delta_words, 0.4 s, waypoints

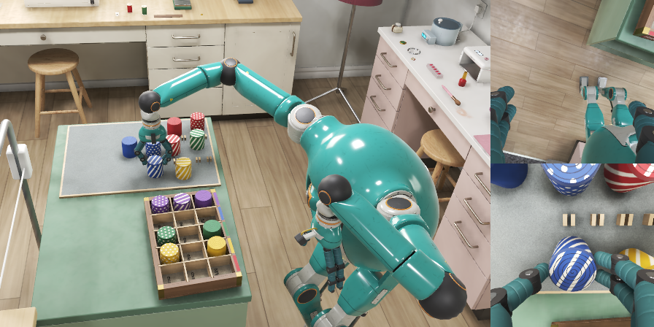R -246 1171 1443, 1 100 0, 97 -1 23, 49, tips 0 -34 146, 12 32 147, -12 33 147. L 236 995 860, 0 100 1, -43 -1 90, 126, tips 0 75 145, 12 -74 147, -12 -74 147. Base. Camera 1242, 4 63 78, 100 -6 0

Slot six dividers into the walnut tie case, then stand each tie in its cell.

R up 36 close 17t500516496i500487497m500487497 L right 0 tipaway 0 B500499500
